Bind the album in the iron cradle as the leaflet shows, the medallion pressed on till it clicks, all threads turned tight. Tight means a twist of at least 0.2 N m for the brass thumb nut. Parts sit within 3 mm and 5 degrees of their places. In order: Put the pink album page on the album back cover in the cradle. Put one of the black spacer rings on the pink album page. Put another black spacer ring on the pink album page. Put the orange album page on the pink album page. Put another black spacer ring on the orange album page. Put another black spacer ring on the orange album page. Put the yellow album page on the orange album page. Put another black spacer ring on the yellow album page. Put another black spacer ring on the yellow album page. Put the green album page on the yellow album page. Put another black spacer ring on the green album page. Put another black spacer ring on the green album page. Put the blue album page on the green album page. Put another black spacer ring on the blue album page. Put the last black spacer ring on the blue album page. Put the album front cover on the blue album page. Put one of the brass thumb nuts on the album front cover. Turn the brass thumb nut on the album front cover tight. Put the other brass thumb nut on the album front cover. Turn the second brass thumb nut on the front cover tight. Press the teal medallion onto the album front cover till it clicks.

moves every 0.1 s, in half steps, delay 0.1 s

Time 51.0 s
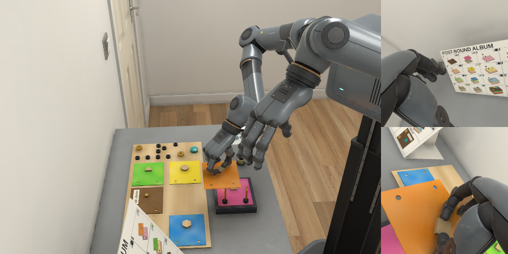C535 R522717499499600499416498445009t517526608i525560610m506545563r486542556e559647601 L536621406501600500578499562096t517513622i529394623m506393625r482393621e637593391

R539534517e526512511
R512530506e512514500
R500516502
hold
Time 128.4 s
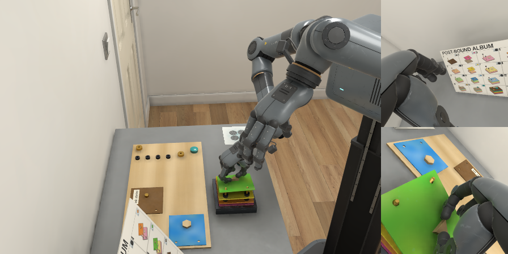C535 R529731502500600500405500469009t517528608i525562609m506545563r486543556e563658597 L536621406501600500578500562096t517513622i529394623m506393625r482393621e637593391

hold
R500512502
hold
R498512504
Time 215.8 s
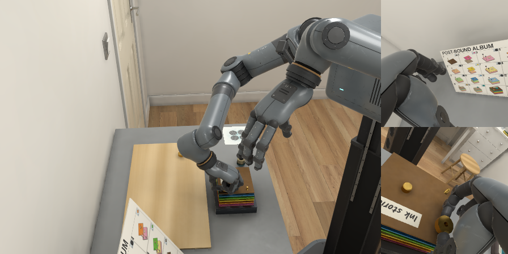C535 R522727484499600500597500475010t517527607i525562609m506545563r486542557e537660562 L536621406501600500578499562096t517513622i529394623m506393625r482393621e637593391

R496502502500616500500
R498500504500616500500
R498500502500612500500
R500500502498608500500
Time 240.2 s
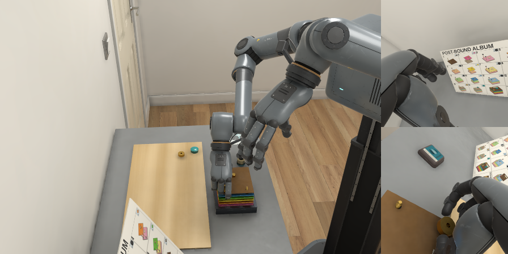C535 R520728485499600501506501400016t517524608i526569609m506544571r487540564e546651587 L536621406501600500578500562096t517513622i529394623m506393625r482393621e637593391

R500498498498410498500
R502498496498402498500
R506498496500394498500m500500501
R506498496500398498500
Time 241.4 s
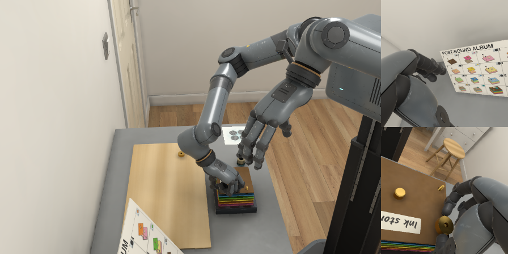C535 R521728484500600500593500463016t517524608i526569609m506544574r487540567e534653564 L536621406501600500578500562096t517513622i529394623m506393625r482393621e637593391

R502500498500464500500
R502500500500466500500i499495500
Rt500498500i499495500
R500500500500530500500t500498499i500499499
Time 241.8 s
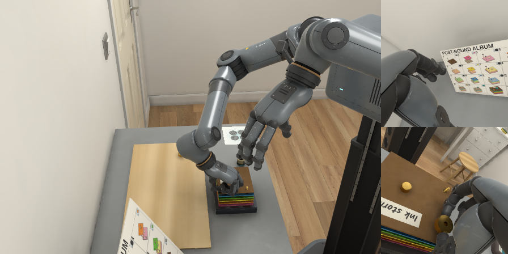C535 R522728483500600500599500483011t517527608i525564609m506544575r487540567e532654560 L535621406501600500578499562096t517513622i529394623m506393625r482393621e637593391

R498500500500576500500t501502498i500497498m500500499r500500499
R496500504500604500500t501506498i500495497m500500497r500500497
R496500506500612500500t501509497i499492496
R496500506500610500500m500500497r500500497e532470583
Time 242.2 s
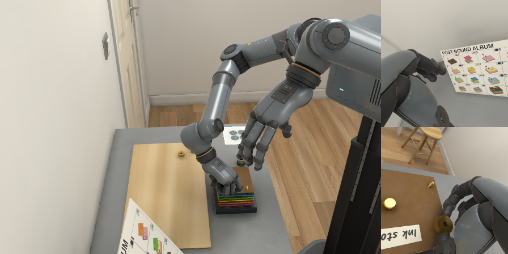C535 R520728484499600501565501424010t516527607i525563608m506544573r487540564e538652576 L536621406501600500578499562096t517513622i529394623m506393625r482393621e637593391

R498500504500604500500t502509497i499491496m500500497r500500497e540486571
R500498504500598500500m500500497r500500497e556514562
R502496504498594500500i499491497m500500497r500500497
R502498504498592500500m500500497r500500497e583568534
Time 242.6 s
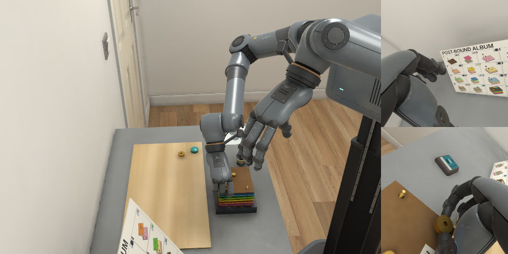C535 R520728485500600501496501400008t515528607i525562608m506544569r487540561e549653588 L536621406501600500578499562096t517513622i529394623m506393625r482393621e637593391

R504498502498596502500
R502498502500604502500m500500497r500501498
R502496504500610502500
R504496504502616502500t504508497m500500497r500501498
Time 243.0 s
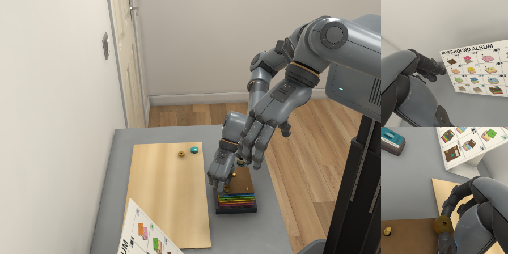C535 R520728486501600500428501430008t515528607i525562609m506544566r487541558e572676586 L535621406501600500578499562096t517513622i529394623m506393625r482393621e637593391

R504498502502618502500e589588405
R504498500502620502500
R504496498502614502500m500501499r500501499
R504496496502606500500e525534385
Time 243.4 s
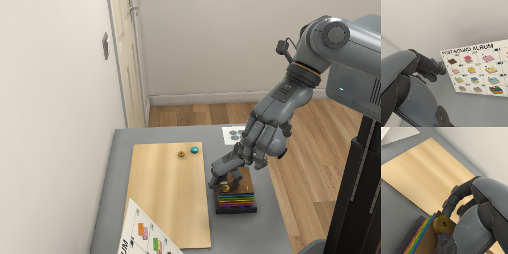C535 R521728487500600499401500510008t516528608i525562609m506544564r487542557e589691564 L536621406501600500578500562096t517513622i529394623m506393625r482393621e637593391

R504496496502572500500e500516424
R502496496502530502500
hold
hold
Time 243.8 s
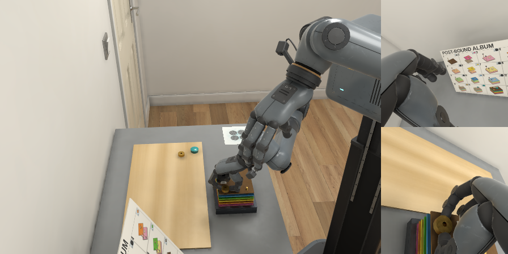C535 R522728487500600500409500542009t516528608i525562609m506545563r486542556e589693555 L536621406501600500578499562096t517513622i529394623m506393625r482393621e637593391

hold
Rt502504498i500496498
R500498498500492500500t499500500i500499500
R498498498500460500500t500499500i500501500
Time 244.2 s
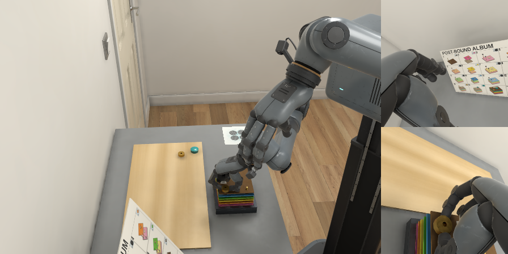C535 R522728487500600500408500539009t515528608i525563609m506545563r486542556e589693556 L536621406501600500578500562096t517513622i529394623m506393625r482393621e637593391

R496498498500426500500t500498500i500501500e474478583
R496500500500404500500t501497499i500501499
R496500500500394500500t501497499i500502499
R498500498500388500500t501495501i500505500m500499504r500499504e437430604
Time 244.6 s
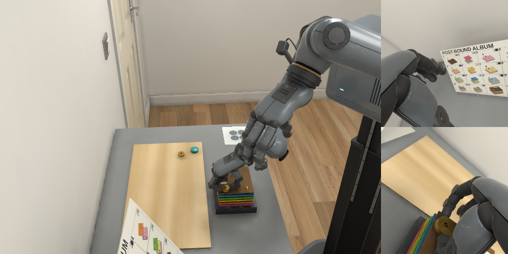C535 R521728487500600501403500474013t515525608i526564609m506545563r486542556e582686575 L536621406501600500578500562096t517513622i529394623m506393625r482393621e637593391

R498500496498386500500t501498500m500499507r500499505
R498500496498386498500t501500500m500499509r500500506
R500500494498390498500t501502499i500501500m500500506r500499506
R500500496498400498500m500500504r500499505
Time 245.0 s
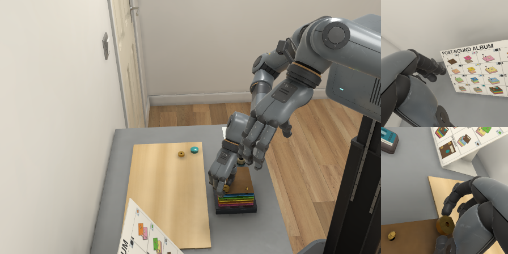C535 R521728485500600501455501410016t517523608i526569609m506543572r487541563e561665590 L536621406501600500578500562096t517513622i529394623m506393625r482393621e637593391

R498500498498410500500m500500503r500499504
R496500498500416500500
R498500498500416498500e435450458
R500498498500414498500
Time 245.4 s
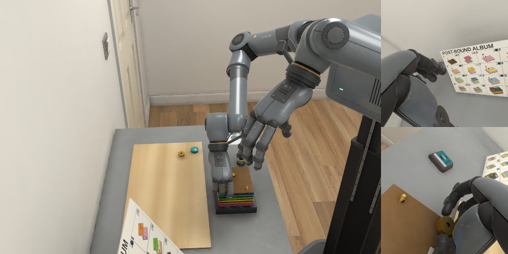C535 R520728485499600501519501402015t517524607i526569609m506543575r487540566e543648585 L536621406501600500578500562096t517513622i529394623m506393625r482393621e637593391

R502498496500404498500
R504498494500394498500
R506500496500398498500
R506500502500410498500i500498499
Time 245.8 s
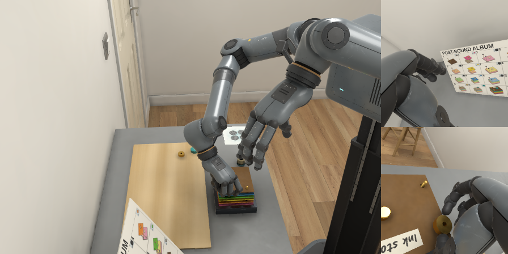C535 R520728482499600500580500441017t517524607i526571610m506543575r487540567e535651570 L535621406501600500578499562096t517513622i529394623m506393625r482393621e637593391

R506500508500442498500i500497499
R504504514502476500500i500497499 L502496508
Rt500499501i500497499
hold
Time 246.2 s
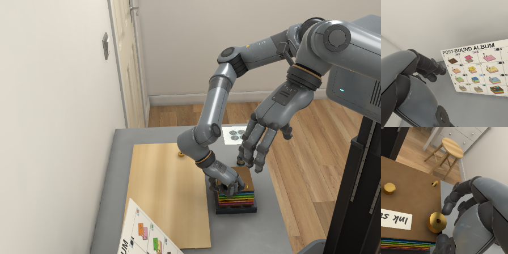C535 R521727481499600499593500463016t517524607i526570609m506543575r487540567e533652564 L536621405501600500578499562096t517513622i529394623m506393625r482393621e637593391

Ri500497499 L498498506
R502508516
R503510520502492498500t500504501i500494499
R505512528502474498500
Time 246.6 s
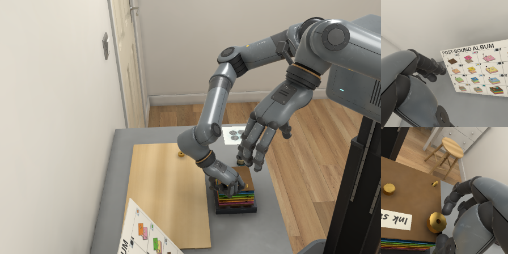C535 R521727481500600499593500464016t518524607i526570609m506543575r487540567e533652563 L535621405501600500578499562096t517513622i529394623m506393625r482393621e636593391

R505514532504462500500i499494500
R505518534506466500500 L500498508
R501520536506492498500i499494500
R495520538504542498500i500494500
